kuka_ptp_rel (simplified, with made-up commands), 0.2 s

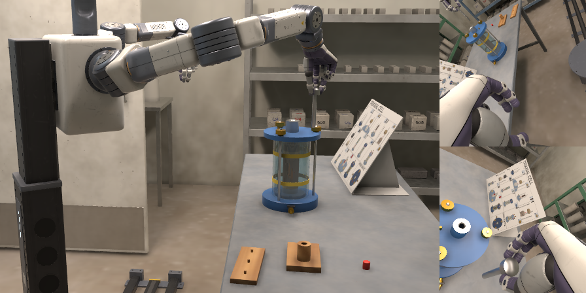R joints 127 65 -117 87 109 -62 -9, 594 -378 378, 0 -1 -100, 89 46 0, 21, tips 14 27 124, 24 63 125, 6 64 125, -10 43 56, -22 42 51. L joints 110 53 -114 45 140 -102 -101, 565 456 332, 0 0 -100, 11 99 0, 39, tips 15 -20 125, 23 -73 125, 7 -74 125, -10 -40 66, -21 -39 59. Torso joints 734. Base. Camera -369 -1624 577, 46 86 -23, 88 -47 0

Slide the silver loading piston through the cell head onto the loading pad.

R: PTP_REL {A1 2.08, A2 -4.11, A3 -0.56, A4 3.64, A5 -6.58, A6 -0.05, A7 17.60}
R: GRIP(6.8)
L: PTP_REL {A1 0.07, A2 0.09, A3 0.00, A4 0.19, A5 -0.02, A6 0.06, A7 0.08}
L: GRIP(38.7)
